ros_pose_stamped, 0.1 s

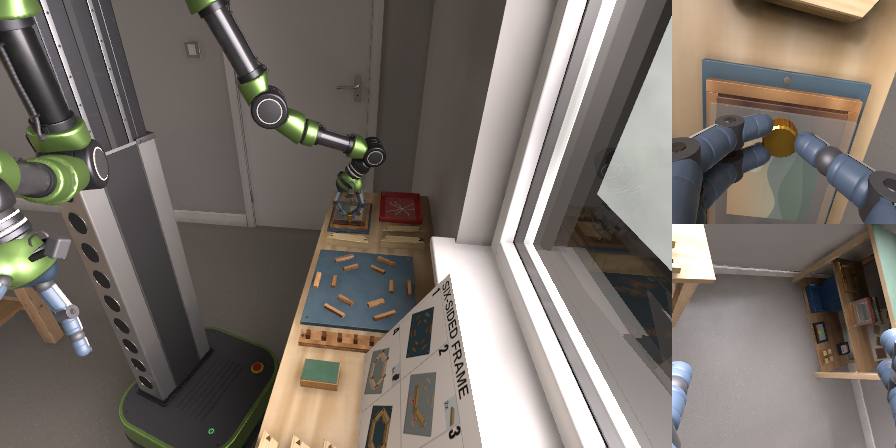R 347 -473 347, 53 -50 -68, 8 -77 63, 126, tips 0 -75 146, 12 74 147, -12 74 147. L 391 452 59, 0 0 -100, -94 -33 0, 15, tips 0 16 144, 12 -16 145, -12 -16 146. Base. Camera 806 -595 722, -34 77 -53, 91 41 0
right_pose: {position: {x: 0.3466, y: -0.4731, z: 0.3466}, orientation: {x: 0.908, y: 0.130, z: 0.248, w: 0.313}}
right_gripper: {position: 0.1261}
right_thumb: {thumb_x: 0.0000, thumb_y: -0.0749, thumb_z: 0.1456}
right_index: {index_x: 0.0115, index_y: 0.0737, index_z: 0.1467}
right_middle: {middle_x: -0.0115, middle_y: 0.0737, middle_z: 0.1467}
left_pose: {position: {x: 0.3907, y: 0.4515, z: 0.0591}, orientation: {x: 0.817, y: -0.577, z: 0.001, w: 0.000}}
left_gripper: {position: 0.0147}
left_thumb: {thumb_x: 0.0000, thumb_y: 0.0158, thumb_z: 0.1443}
left_index: {index_x: 0.0115, index_y: -0.0159, index_z: 0.1455}
left_middle: {middle_x: -0.0115, middle_y: -0.0161, middle_z: 0.1455}
base: {forward: 0.0000, left: 0.0000, turn_left: 0.000}

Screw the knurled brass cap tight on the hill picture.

right_pose: {position: {x: 0.3469, y: -0.4730, z: 0.3466}, orientation: {x: 0.908, y: 0.130, z: 0.248, w: 0.312}}
right_index: {index_x: 0.0115, index_y: 0.0736, index_z: 0.1468}
right_middle: {middle_x: -0.0115, middle_y: 0.0736, middle_z: 0.1468}
left_pose: {position: {x: 0.3912, y: 0.4528, z: 0.0595}, orientation: {x: 0.591, y: -0.806, z: -0.003, w: -0.001}}
left_gripper: {position: 0.0005}
left_thumb: {thumb_x: 0.0000, thumb_y: -0.0003, thumb_z: 0.1373}
left_index: {index_x: 0.0115, index_y: -0.0048, index_z: 0.1415}
left_middle: {middle_x: -0.0115, middle_y: -0.0042, middle_z: 0.1415}
base: {forward: 0.0000, left: 0.0002, turn_left: 0.000}
